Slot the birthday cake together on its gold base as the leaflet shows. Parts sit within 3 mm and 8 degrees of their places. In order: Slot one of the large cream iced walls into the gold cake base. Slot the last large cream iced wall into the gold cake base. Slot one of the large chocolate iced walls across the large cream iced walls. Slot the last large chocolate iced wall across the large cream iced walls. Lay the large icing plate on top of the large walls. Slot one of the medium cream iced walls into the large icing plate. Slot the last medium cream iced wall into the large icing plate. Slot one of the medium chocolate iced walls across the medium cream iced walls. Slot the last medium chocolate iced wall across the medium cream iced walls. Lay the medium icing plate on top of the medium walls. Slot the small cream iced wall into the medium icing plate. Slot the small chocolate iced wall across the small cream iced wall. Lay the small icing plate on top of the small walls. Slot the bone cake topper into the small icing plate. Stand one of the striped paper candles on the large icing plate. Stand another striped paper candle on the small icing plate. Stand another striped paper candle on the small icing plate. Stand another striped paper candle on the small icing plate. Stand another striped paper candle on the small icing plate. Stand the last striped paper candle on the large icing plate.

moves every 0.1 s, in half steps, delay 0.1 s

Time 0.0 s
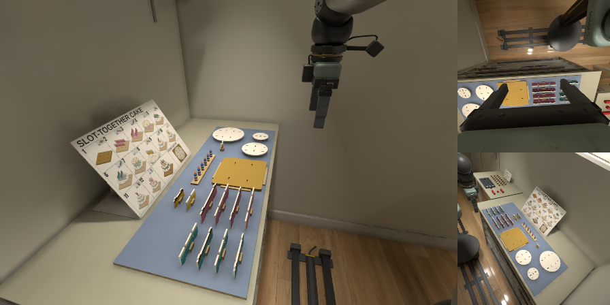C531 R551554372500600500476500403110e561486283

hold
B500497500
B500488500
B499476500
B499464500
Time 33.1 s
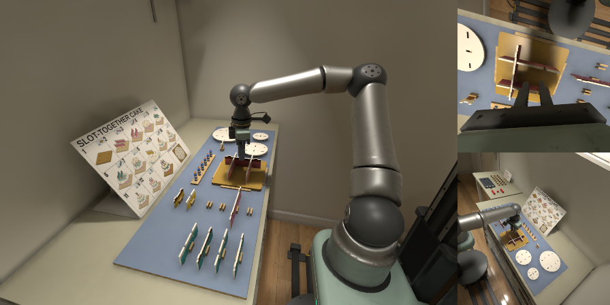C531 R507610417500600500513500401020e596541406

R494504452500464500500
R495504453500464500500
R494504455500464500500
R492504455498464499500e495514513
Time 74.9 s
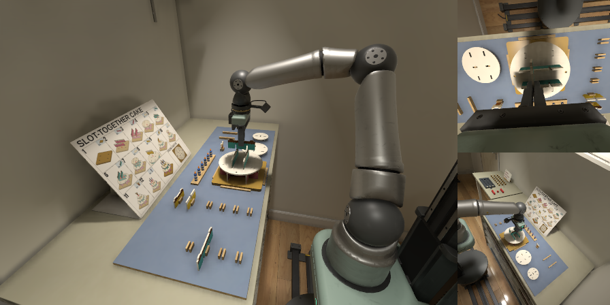C531 R508602428500600500475500403003e590528393

hold
hold
R500508500500502500500
R501516498
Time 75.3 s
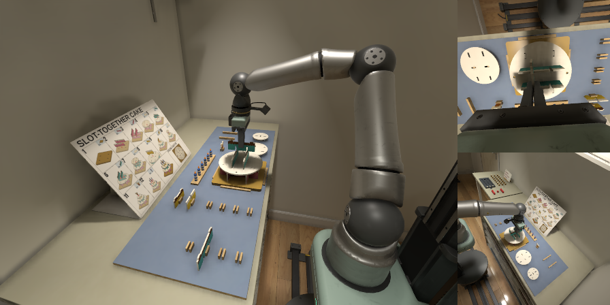C531 R508604428500600500474500403003e590528393

R502520501
R502520501
R501518503
R501514503
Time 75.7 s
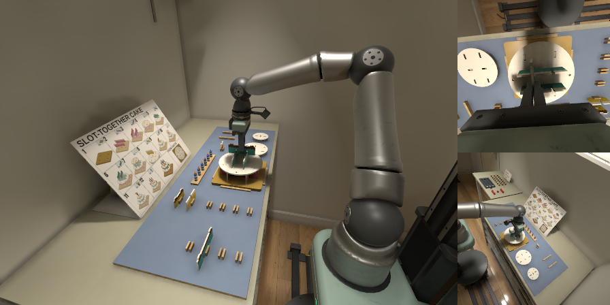C531 R508608428500600500474500403003e589528394

R501512503
R499508502
R499506502
R500508500
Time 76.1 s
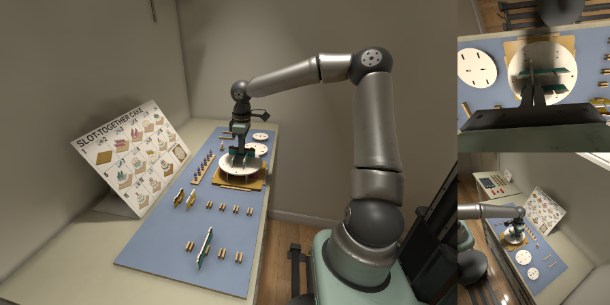C531 R509609429500600500474500403003e589529394

hold
hold
hold
R498512499502500501500
R498522499
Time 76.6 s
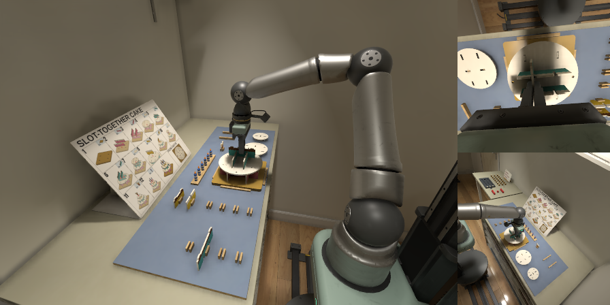C531 R509610429500600500474500403003e589529394

R500520500e505508512
R499512502e506508510
hold
R499506502500500500510
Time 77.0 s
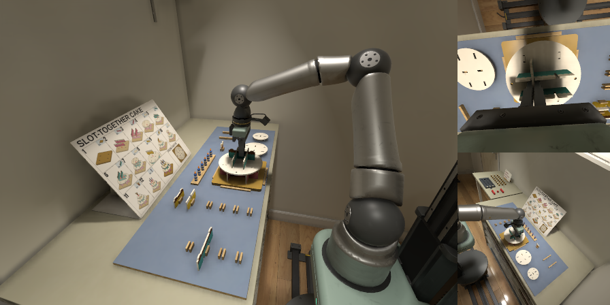C531 R509613429500600500474500403003e590530396

hold
hold
hold
R500494500
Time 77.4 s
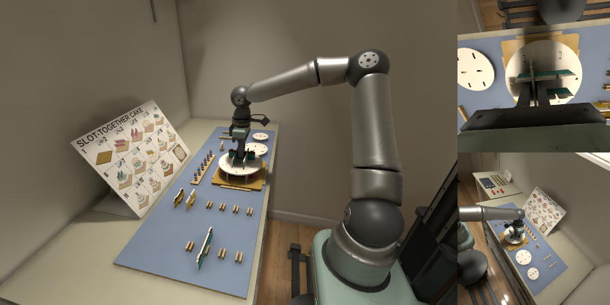C531 R508614429500600500474500403013e589530396

R500476500
R501454498
R498430492500496500500
R493418480500490500507e505480473
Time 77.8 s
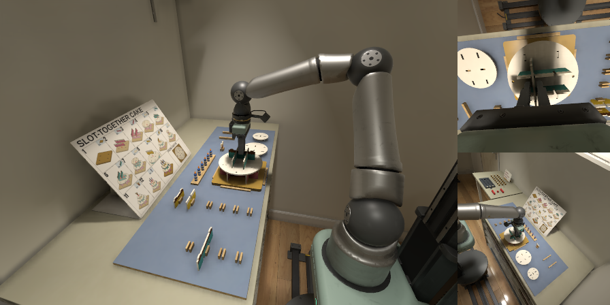C531 R508606428500600500474500403013e590527392

R485452454500478500500e505486480
R478496431500468500500e500492488
R474514422500464500500e497496493
R475516420500462500500e494498499
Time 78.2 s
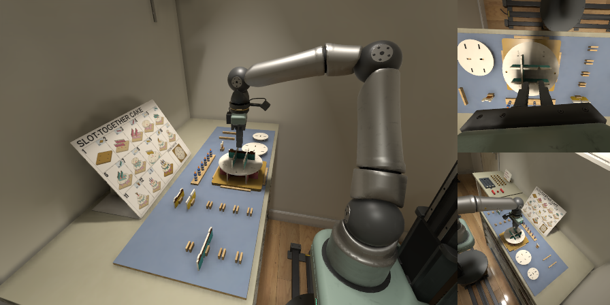C531 R505598417499600501493501400020e590525389

R476516423500462500500
R477516426498464499500
R477516428498464499500
R476516427499464502500
